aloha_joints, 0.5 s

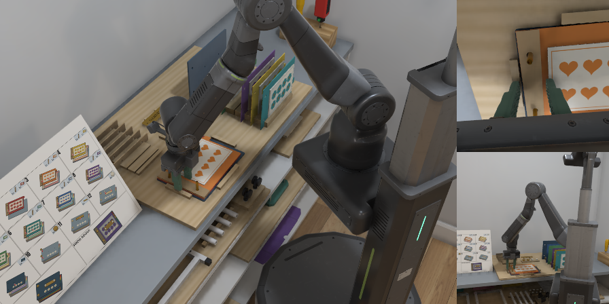R joints -78 47 95 0 37 47, 220 439 841, 0 0 -100, 51 -86 0, 37. Torso joints 474. Base. Camera -764 841 1961, 63 -35 -69, -49 -87 -1
[-1.359, 0.827, 1.663, 0.006, 0.649, 0.824, 0.33, 0.474, 0.000, 0.000, 0.000]

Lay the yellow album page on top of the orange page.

[-1.358, 0.804, 1.664, 0.006, 0.671, 0.823, 0.31, 0.474, 0.000, 0.000, 0.000]
